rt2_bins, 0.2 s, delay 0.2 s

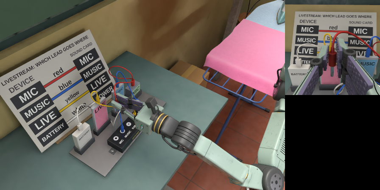R 668 499 204, 100 6 -2, 6 -100 1, 13. Base. Camera 264 913 810, 42 -57 -71, -80 -60 1

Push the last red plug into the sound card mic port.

0 125 133 99 128 127 128 255 128 128 128
